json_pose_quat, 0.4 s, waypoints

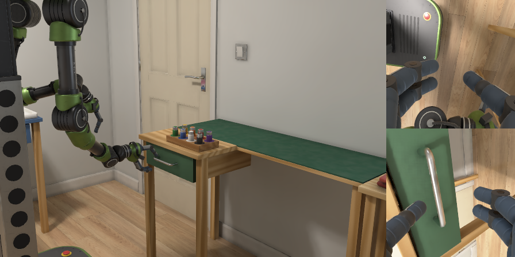R 506 -95 712, 82 0 -57, -57 3 -82, 54, tips 0 -37 146, 12 35 147, -12 33 147. L 299 89 862, 0 0 -100, 100 7 0, 29, tips 0 24 146, 12 -22 147, -12 -22 147. Base. Camera -547 -1664 1337, 62 75 -24, 77 -64 0
{"right": {"position": [0.506, -0.095, 0.712], "rotation": [0.332, -0.617, 0.636, -0.324], "gripper": 0.054, "thumb": [0.000, -0.037, 0.146], "index": [0.012, 0.035, 0.147], "middle": [-0.012, 0.033, 0.147]}, "left": {"position": [0.299, 0.089, 0.862], "rotation": [0.003, 0.683, 0.730, 0.000], "gripper": 0.029, "thumb": [0.000, 0.024, 0.146], "index": [0.012, -0.022, 0.147], "middle": [-0.012, -0.022, 0.147]}, "base": [0.000, 0.000, 0.000]}

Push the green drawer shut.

{"right": {"position": [0.448, -0.109, 0.738], "rotation": [0.284, -0.638, 0.660, -0.276], "gripper": 0.060, "thumb": [0.000, -0.039, 0.145], "index": [0.012, 0.038, 0.146], "middle": [-0.012, 0.038, 0.147]}, "left": {"middle": [-0.012, -0.023, 0.147]}}
